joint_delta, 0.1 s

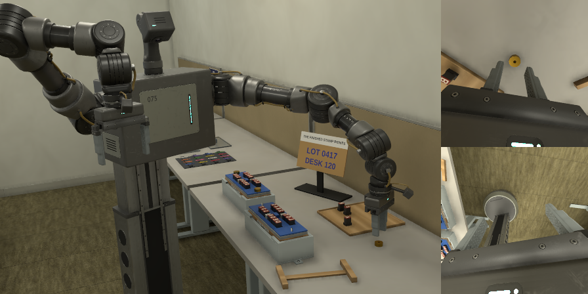R joints -29 140 48 121 -71 39 161, 420 -319 429, 0 0 -100, 0 -100 0, 110. L joints 85 29 -123 48 -59 20 -55, 634 422 54, 0 0 -100, 17 -98 0, 40. Torso joints 835. Base. Camera 1523 -853 750, -77 58 -26, 61 79 -6

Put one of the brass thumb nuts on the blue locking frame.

L492486477481515519451500 B500500500
